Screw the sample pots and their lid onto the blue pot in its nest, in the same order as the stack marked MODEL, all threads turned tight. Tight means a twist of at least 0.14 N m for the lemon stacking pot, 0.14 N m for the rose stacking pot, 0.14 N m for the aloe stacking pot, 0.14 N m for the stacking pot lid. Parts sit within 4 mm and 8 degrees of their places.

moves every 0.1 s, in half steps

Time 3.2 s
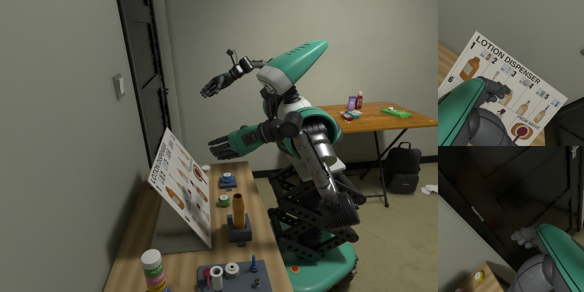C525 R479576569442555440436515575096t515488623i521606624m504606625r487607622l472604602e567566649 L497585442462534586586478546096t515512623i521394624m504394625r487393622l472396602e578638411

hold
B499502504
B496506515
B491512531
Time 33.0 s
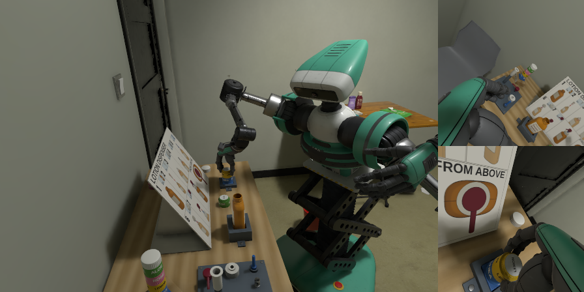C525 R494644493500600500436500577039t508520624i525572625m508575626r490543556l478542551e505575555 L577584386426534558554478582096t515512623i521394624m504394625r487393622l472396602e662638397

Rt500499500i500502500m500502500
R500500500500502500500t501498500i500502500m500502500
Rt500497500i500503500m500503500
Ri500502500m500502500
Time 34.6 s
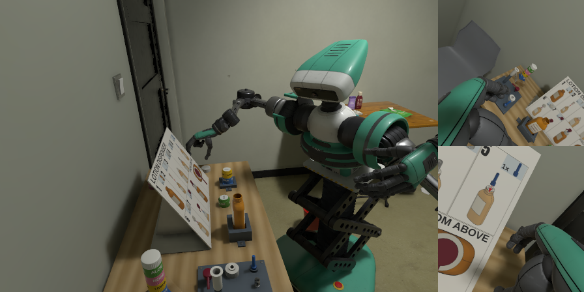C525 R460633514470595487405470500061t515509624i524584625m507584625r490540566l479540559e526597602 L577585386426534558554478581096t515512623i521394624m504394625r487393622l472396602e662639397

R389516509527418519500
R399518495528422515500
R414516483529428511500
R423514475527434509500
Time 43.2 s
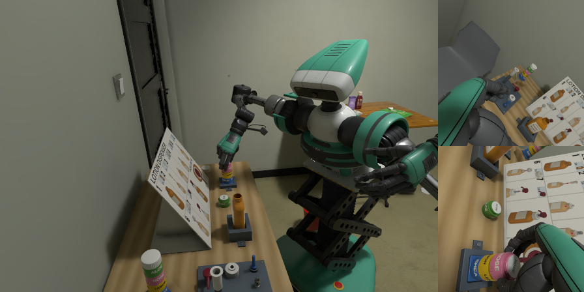C525 R495636493474595517447501415037t515521624i523572626m506573625r490543556l478541551e519588594 L577584386426534558554478582096t515512623i521394624m504394625r487393622l472396602e662639397

R493498495500614500500
R491498494502616500500
R490498496504618503500e462438368
R490498498504618503500e475450372
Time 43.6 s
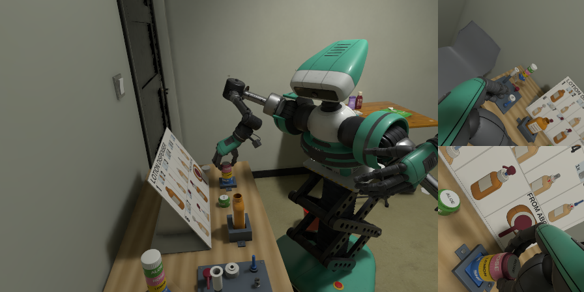C525 R494637493496595530402501482037t515521624i523572626m506572625r490543556l478541551e509576570 L577584386426534558554478582096t515512623i521394624m504394625r487393622l472396602e662639397

R492496501504618503500e489458387
R493498503504618501500e505452397
R491498505504618501500t503523494i499488497m500489496e509464414
R493496503504600503500t501511498i500495499m500495499e509476437
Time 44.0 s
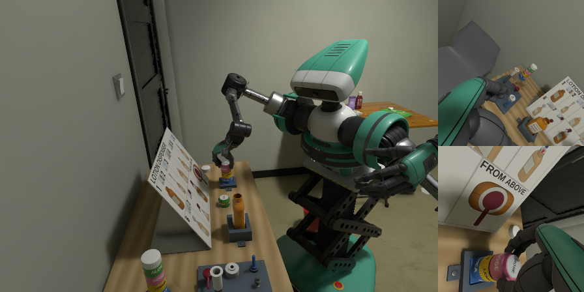C525 R494637493517595525415502552037t515521624i523572626m506572625r490543556l478541551e508567550 L577585386426534558554478582096t515512623i521394624m504394625r487393622l472396602e662639397

R497498504502572500500t500499500i500501500m500501500e507486459
R499498504502540500500
Rt501499500i499502500m500502500
R500498500t501499500i500502500m500502500
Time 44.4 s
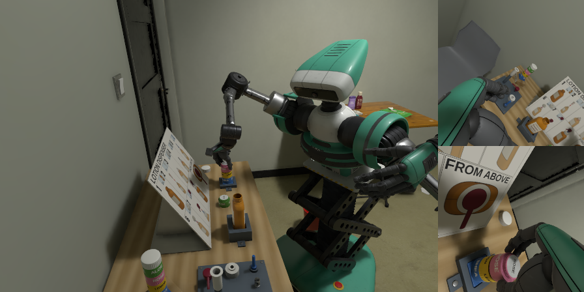C525 R494637493525595519437501578042t514518624i523574626m506575625r490543556l478541551e509566545 L577584386426534558554478582096t515512623i521394624m504394625r487393622l472396602e662639397

Rt501497500i500504500m500504500
R500498500500500500500t501496500i500504500r500498504l500500503
Rt500498500r500499504l500499503
Ri500501500r500498507l501498506
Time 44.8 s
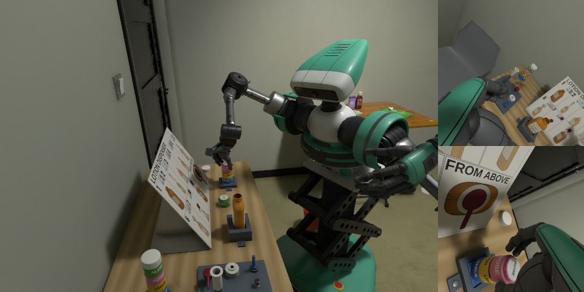C525 R494636493525595519437501578049t515515624i523578626m506578626r490541559l478541554e509566545 L577584386426534558554478582096t515512623i521394624m504394625r487393622l472396602e662639397

R502500500500494500500t500498500i501502500m500502500l500499503
R502500500498478500500r500500503l500500502
R502498498498454502500r500500502l500500502
R504498499495420503500r500500502e509486544
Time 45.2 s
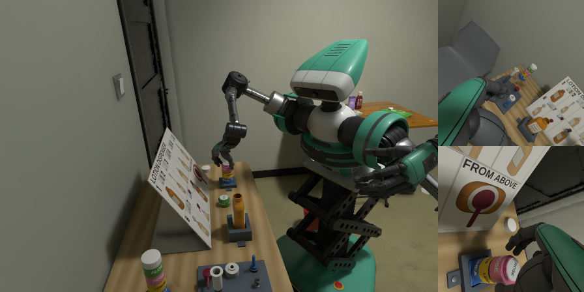C525 R494636493521595522425501567052t515513624i524580626m506580626r490541564l478540557e509565547 L577585386426534558554478581096t515512623i521394624m504394625r487393622l472396602e662639397

R508500499491396505500r500500502
R508498499489386502500l501500501
R508500499490384500500r500500501e506542621
R508500499490384498500e507578635
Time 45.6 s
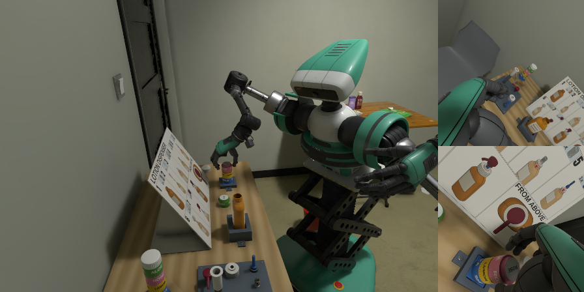C525 R494636493497597524401501484052t515513624i524580626m506580626r490541566l479540559e511567566 L577585386426534558554478581096t515512623i521394624m504394625r487393622l472396602e662639397

R506500503490386498500l500499501
R503498505490388496500
R503498505493390495500
R503500505493396493500
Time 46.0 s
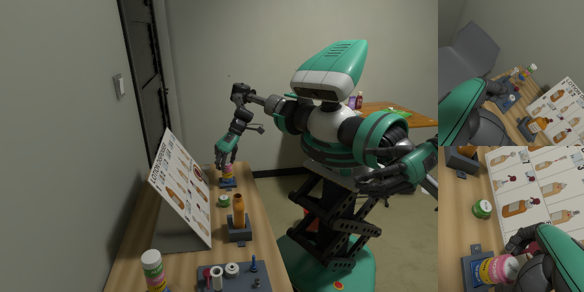C525 R495636493485598512443501418052t515513624i524580626m506580626r490540566l478539560e518586591 L577584386426534558554478581096t515512623i521394624m504394625r487393622l472396602e662639397

R499502504495402491500
R495502503495406491500
R495500503497406491500
R495500503498406489500
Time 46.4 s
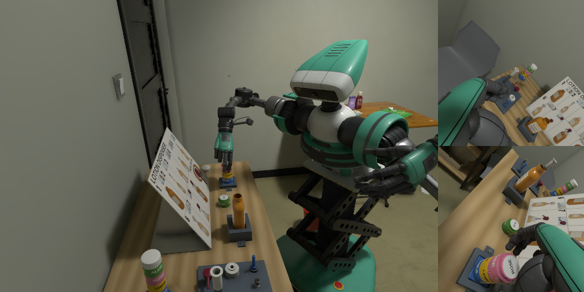C525 R494636493486599500509501400052t515513624i524580626m506580626r490540566l478539560e522593598 L577584386426534558554478582096t515512623i521394624m504394625r487393622l472396602e662639397

R497500504502400490500
R495502503504392490500
R496500501504386490500e445474420
R498500500506384491500
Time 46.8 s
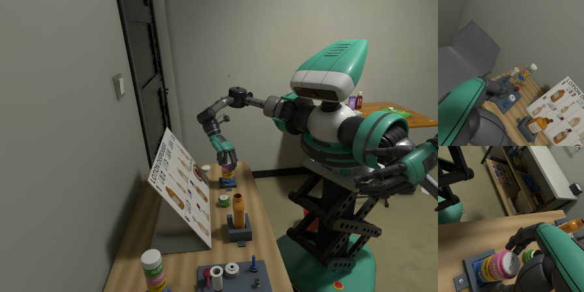C525 R494637494495600494576500435052t515513624i524580626m506580626r490540566l478539560e513589587 L577584386426534558554478582096t515512623i521394624m504394625r487393622l472396602e662639397

R498498498507384493500e449476394
R500502500509384495500
R498500500511384498500e468476389
R498498500510382500500t500501500i500499500m500499500
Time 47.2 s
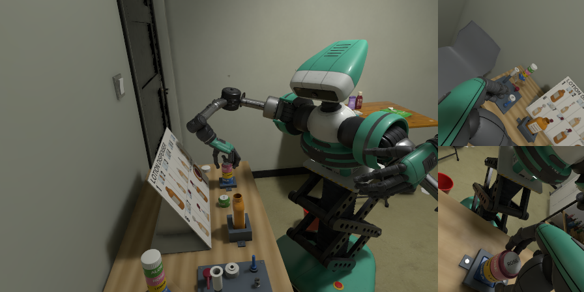C525 R494637493500600497600500502052t515513624i524580626m506580626r490540566l478539560e504585565 L577585386426534558554478582096t515512623i521394624m504394625r487393622l472396602e662639397

R500498500506382501500t500506499i500497499m500497499r500500499l500501499e489480413
R500500500504390501500t500503500i500497500m500497500r500499500l501500500
R500498502502414502500t500507500i500495500m500492500r500499500e500482455
R500498502502442502500t500504500i500495500m500495500r500500501l500500501e504478476
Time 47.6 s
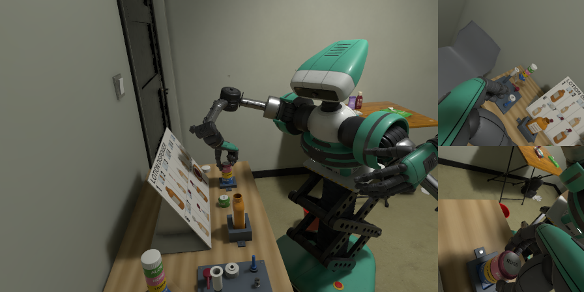C525 R494637493500600499568500574041t515519624i524576625m506574625r490540566l479539559e502582552 L577585386426534558554478582096t515512623i521394624m504394625r487393622l472396602e662639397

R498498500502470500500t500504500i500495500m500495500
R498498500502490500500t500499500i500499500m500499500
Rt501510498i499495499m500495498r500500498l500500498
R500500502t501521495i499491498m500491497r500500497l501500497
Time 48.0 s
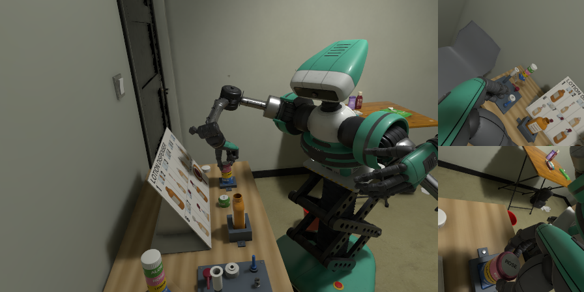C525 R494637493500600500561500579038t515519624i524573625m506572625r490540565l478539559e503580550 L577585386426534558554478582096t515512623i521394624m504394625r487393622l472396602e662639397

R500500500500506500500t502526493i499488497m500489496r500500497
R500500500500526500500m500489497r500500497l501501497
R500500500500554500500t502525493i498487497m500487496r500500497e501500518
R502500502500584502500t502525494r500500497l501500498
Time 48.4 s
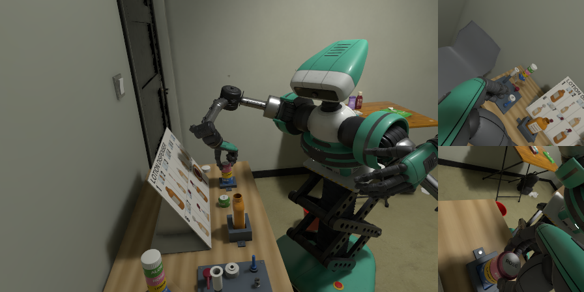C525 R494637493500600500580500560037t515521624i524573625m507572625r490540562l479540555e503581551 L577584386426534558554478582096t515512623i521394624m504394625r487393622l472396602e662639397

R500500502500604502500r500500497l500500498e504504558
R500502502500614500500
R500500502500618500500r500501497l500500498e516508586
R500500500498618500500
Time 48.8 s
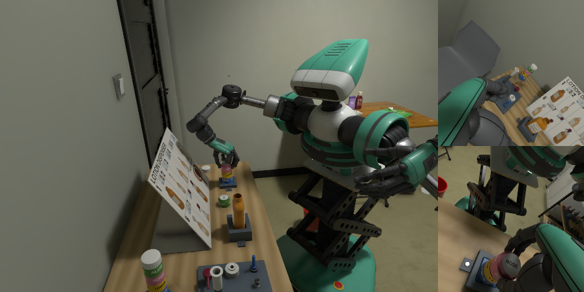C525 R494637493500600501599500483037t514521624i524573625m507572625r490540558l479540553e505582565 L577584386426534558554478582096t515512623i521394624m504394625r487393622l472396602e662639397

R502500500498618502500t504525493m499487496r500501498l500501498e536510599
R502502500498616502500
R500500500498616502500e549518596
R500500500498616500500r499501499l500501499
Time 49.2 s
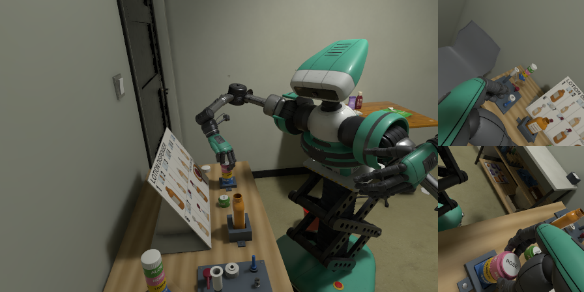C525 R494637494500600501554501416037t515521624i524573625m506572625r490541557l478541551e513585585 L577585386426534558554478581096t515512623i521394624m504394625r487393622l472396602e662639397

R502500498498614500500
R502498498498608500500
R502498498498602502500r500502499
R503498496498598502500e518526525
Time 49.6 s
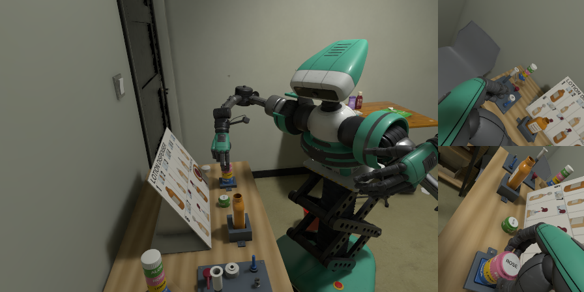C525 R494637494500600500481500402037t515521624i524573625m506572625r490543556l478542551e522591597 L577584386426534558554478581096t515512623i521394624m504394625r487393622l472396602e662639397

R503498496500596500500
R500498498500598500500
R498498498500602502500
R498498498500606502500
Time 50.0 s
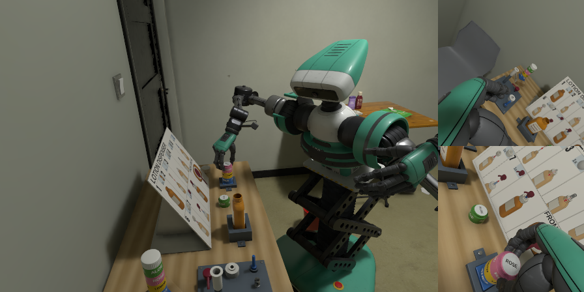C525 R495637494501600500421500438037t515521624i524573625m506572625r490543556l478542551e521590596 L577584386426534558554478582096t515512623i521394624m504394625r487393622l472396602e662639397

R498500500500612500500
R496500499502616500500
R496500499504616501500e454432380
R496498499504614503500e466434380
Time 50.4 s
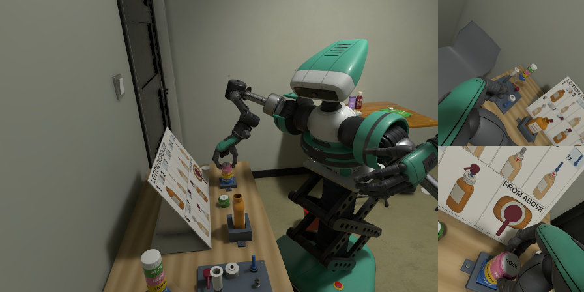C525 R495637493501600499401501514037t515521624i524573625m506572625r490543556l478542551e511579578 L577585386426534558554478582096t515512623i521394624m504394625r487393622l472396602e662639397

R498498502504606503500
R498500502504594501500
R498500502504580499500e492476426
R498500502504566501500e502470441
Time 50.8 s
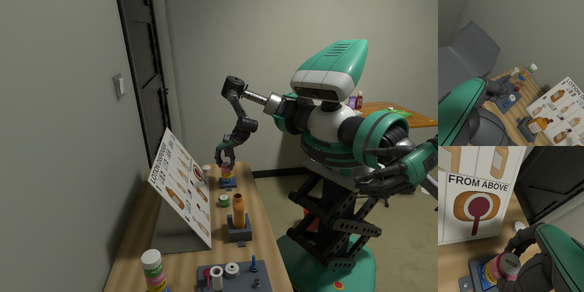C525 R494637493500600499429501570037t515521624i524573625m506572625r490543556l478542551e507572560 L577584386426534558554478582096t515512623i521394624m504394625r487393622l472396602e662639397

R500500502502538500500
R502500502502514500500
R500500502
hold
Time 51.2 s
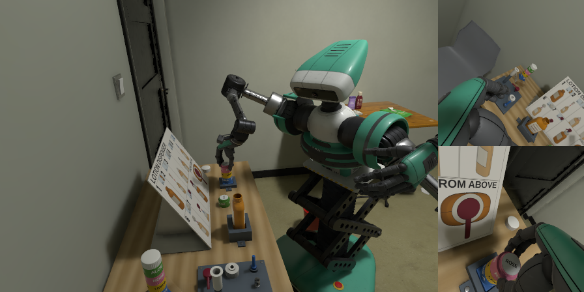C525 R494637493500600499437500578037t515521624i524573625m506572625r490543556l478542551e508570556 L577584386426534558554478582096t515512623i521394624m504394625r487393622l472396602e662639397

Rt501518496i499491499m500491498
Rt500505499i500497499m500497499
Rt500499500i500501500m500501500
Rt500499500i500501500m500501500
Rt500499500i500502500m500502500
Rt500498500i500503500m500502500
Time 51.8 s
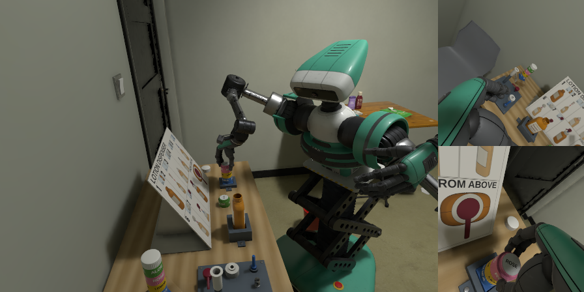C525 R494637494500600500437500578042t515518624i524575625m506574625r490543556l478542551e508570556 L577584386426534558554478582096t515512623i521394624m504394625r487393622l472396602e662639397

Rm500503500
Ri500501500
R500498500500494500500t500497500i500502500m500503500r500499502l500499501
R500498500500474500500t500496500i500503500m500504500r500496504l501498505
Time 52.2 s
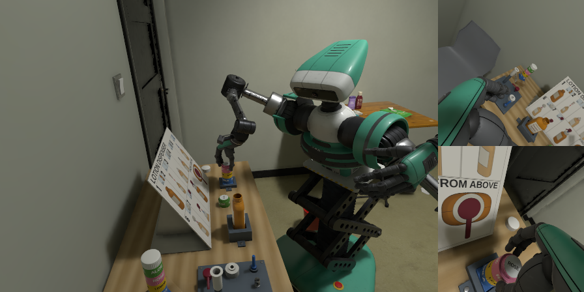C525 R494637493500600500434500575048t515515624i524578625m506578625r490542557l478541551e508570556 L577585386426534558554478582096t515512623i521394624m504394625r487393622l472396602e662639397

R502500500500446500500r500499505l500499504e508498538
R502500500500416498500r500499503l501498504
R502498500500396498500r500501504l501499504
R502498502498386500500l501499504e527536614
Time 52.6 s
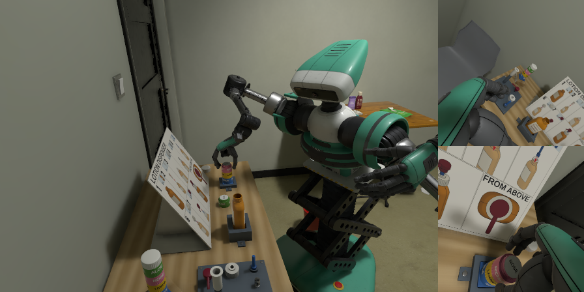C525 R494637493501600500403501523052t515513624i524580625m506580625r490541562l479539557e510572568 L577585386426534558554478581096t515512623i521394624m504394625r487393622l472396602e662639397

R502500500498384500500t500502500m501499500r500499505
R504498501498382500500t501506500i499497500m500497499r500499502e539584616
R502500500498388502500t500503500i500497500m500497500r500499502
R498500502498408502500t500505500i500492500m500493500
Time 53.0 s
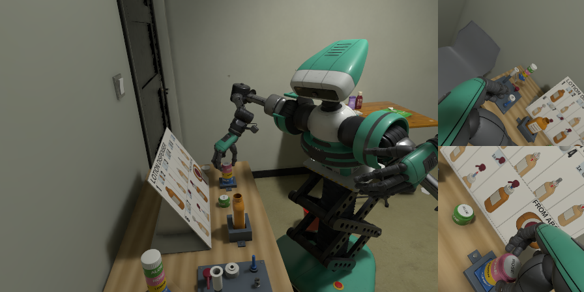C525 R494637494500600501416500445046t515517624i524577625m506578625r490540566l479539559e517586591 L577584386426534558554478582096t515512623i521394624m504394625r487393622l472396602e662639397

R498500502498434500500t500504500i500495500m500496500
R500498500498464500500i500495500m500495500
Rt500501500i500499500m500499500
R500500500t500510498i499495499m500495498r500501498l500501499
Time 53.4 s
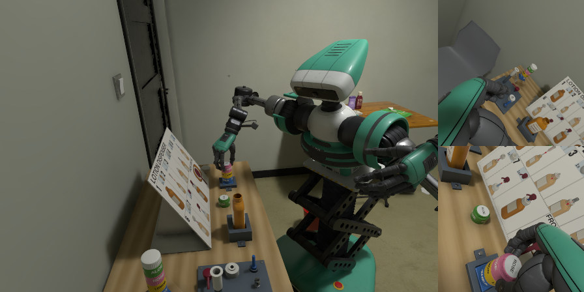C525 R494637494500600500431500428040t516518624i524572625m506574625r490540566l479539559e521591597 L577584386426534558554478582096t515512623i521394624m504394625r487393622l472396602e662639397

Rt501520496i499491498m500491497r500500497l500500498
R500500500500504500500t501525493i499489497m500488496r500500497l501500497
R500498500500520500500t501524494r500500497l501501497
R500498500500536500500t501525493i499487497m500487496r500500497l501501497
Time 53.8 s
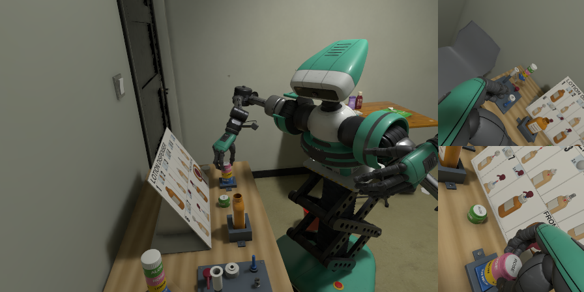C525 R494637494500600500425500434036t515521624i524571625m506573625r490540562l479540556e521591596 L577584386426534558554478582096t515512623i521394624m504394625r487393622l472396602e662639397

R500500500500546500500r500500497
R500500500500548500500r500500497l500500498e481470468
R500500500500548500500l500500498
R500500500500546500500r500501497l500500498
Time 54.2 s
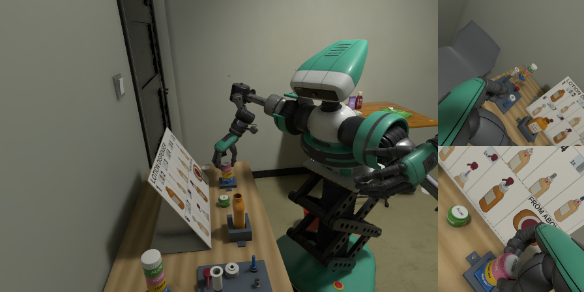C525 R494637494500600500407500463036t515521624i524571625m507573625r490540559l479540553e517585590 L577585386426534558554478582096t515512623i521394624m504394625r487393622l472396602e662639397

R500500500500546500500
R500498500502546500500
R500498500502546500500r499501499l500501499e482464452
R498500500500548500500
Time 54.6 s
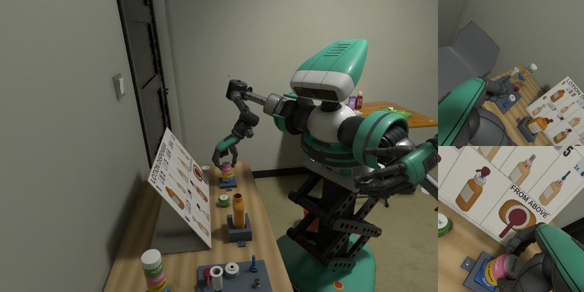C525 R494637494500600500400500496036t514521624i524570625m507573625r490541557l479540552e512580581 L577584386426534558554478582096t515512623i521394624m504394625r487393622l472396602e662639397

R500500500500548500500
R500500500500546500500t504525493r500502499l500501499
R500500500500546500500
R500498500500546500500
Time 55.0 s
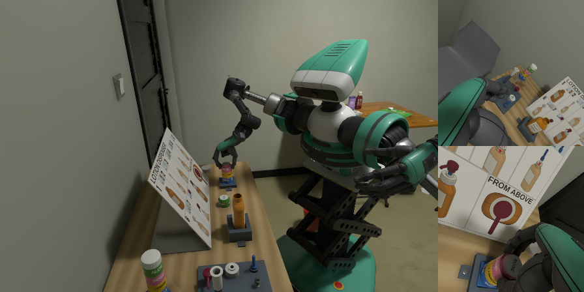C525 R494637494500600499404500529036t515521624i524571625m507573625r490543556l478542551e509575572 L577585386426534558554478582096t515512623i521394624m504394625r487393622l472396602e662639397

R500498500502546500500e492480454
R498500500502542500500
R500498500500526500500
hold
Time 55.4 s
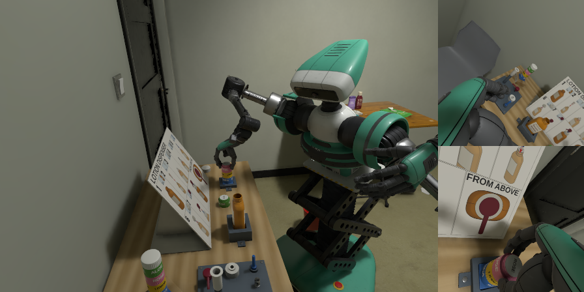C525 R494637493500600500414500551036t513521624i525570625m507573625r490543556l478542550e508573564 L577585386426534558554478582096t515512623i521394624m504394625r487393622l472396602e662639397

R500498502500502500500
hold
Rt507525493m499486496
R500500500500504500500
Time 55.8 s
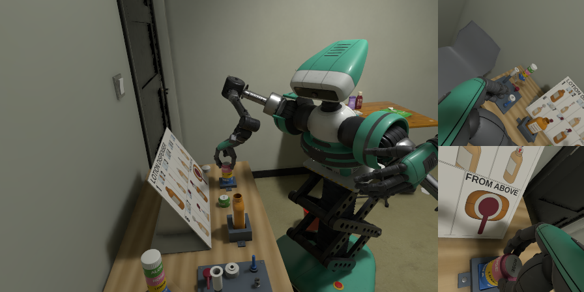C525 R494637493500600500414500551036t513521624i525570625m507573625r490543556l478542550e508573564 L577584386426534558554478582096t515512623i521394624m504394625r487393622l472396602e662639397

R500500500500520500500
R500500500500534500500
R500500500500542500500e502480466
R500500500500542500500e506474466
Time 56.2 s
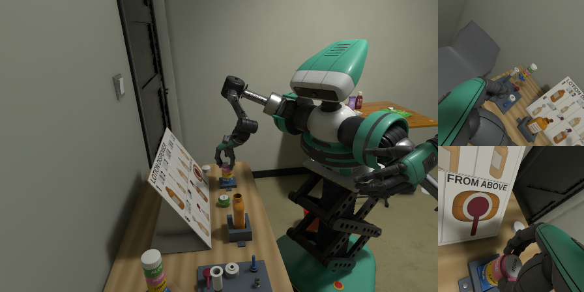C525 R494637493500600500428500570036t513521624i525570625m507573625r490543556l478542550e507572559 L577585386426534558554478582096t515512623i521394624m504394625r487393622l472396602e662639397

R500500502500542500500t508525493i497489497e506478466
R500500502500540500500e507478471
R500498502500526500500t511525494
R502500500500486500500t514526494e496510511
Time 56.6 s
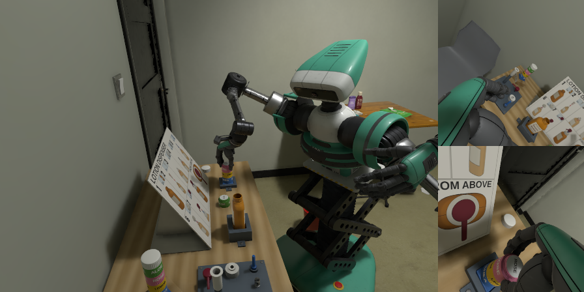C525 R494638493500600500443500582036t509521624i524569625m507574625r490543556l478542550e509567553 L577585386426534558554478582096t515512623i521394624m504394625r487393622l472396602e662639397

Rt516526493
hold
hold
hold
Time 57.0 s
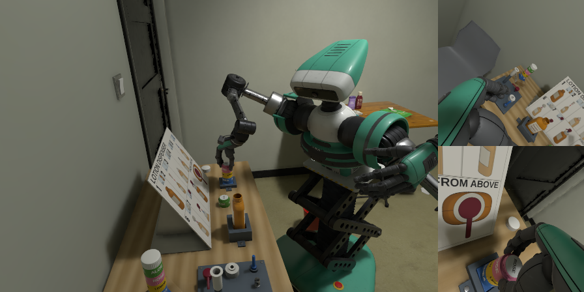C525 R494638493500600500436500576036t512520624i524569625m507573625r490543556l478542550e508569556 L577585386426534558554478582096t515512623i521394624m504394625r487393622l472396602e662639397

Rt507514498i499495499m499493498
Rt500499500i500499500m500499500
Ri500501500m500501500
Rt500499500i500502500m500501500
Rt501499500i500503500m500502500
Rt501498500i500503500m500503500
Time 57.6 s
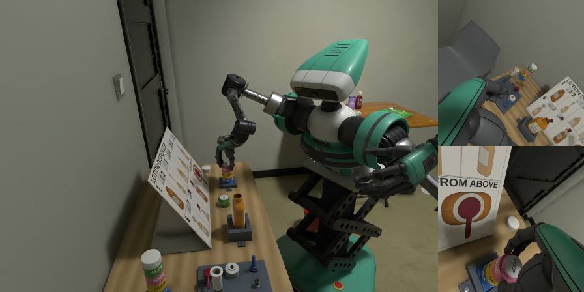C525 R494638493500600500436500577041t512517624i524572625m507575625r490543556l478542550e508569556 L577585386426534558554478582096t515512623i521394624m504394625r487393622l472396602e662639397

Rt501497500i500503500m500503500
Rm500501500
R500486500t501495500i500506500m500504500r500498503l500499503
R500464500t502493500i499509500m499507500r500499503
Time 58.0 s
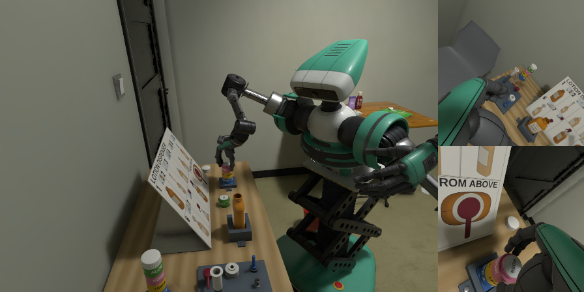C525 R494637493500600500436500577048t513514624i525576625m507579625r490543557l478541551e508569556 L577585386426534558554478582096t515512623i521394624m504394625r487393622l472396602e662639397

R498458498500484500500r500498506l501498506
R497476491500454502500t501497500r500499504l501499503
R495494481498426502500i500502500e507504542
R493500468497408504500r500500502l500500502e508508550
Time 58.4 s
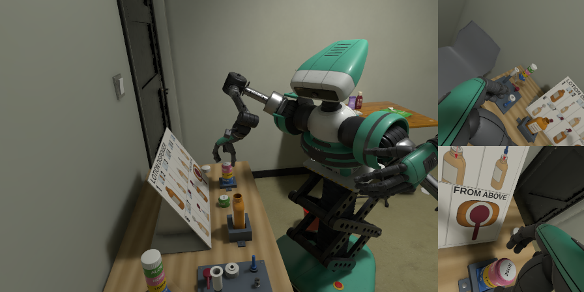C525 R494631491499600499417500556061t514509624i524584625m506585625r490541562l479540556e509568561 L577585386426534558554478581096t515512623i521394624m504394625r487393622l472396602e662639397

R493504458499400506500r500500502e505518552
R492506450499398508500r500500502e505522552
R493510446499398506500r500500502l500500502e504530549
R493512444501398504500e500536545
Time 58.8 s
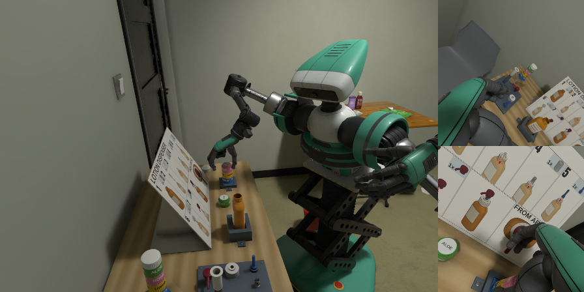C525 R491633482496600498401496487061t514508624i524584625m506585625r490541564l478539558e511572571 L577585386426534558554478581096t515512623i521394624m504394625r487393622l472396602e662639397

R495516444504396503500e499536532
R495518446502396500500r500499501l501500501e498532522
R495520448502400498500e494526509
R494522450502404498500e487524492
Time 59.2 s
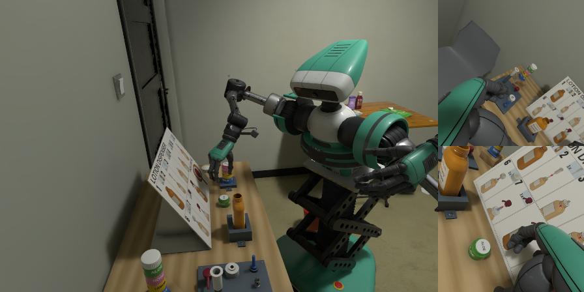C525 R490636471497600499435497424061t514508624i524584625m506585625r490540566l479539560e510578575 L577584386426534558554478582096t515512623i521394624m504394625r487393622l472396602e662639397

R496520453502406498500
R497522457501410496500
R497524461501418496500
R498518467501434496500
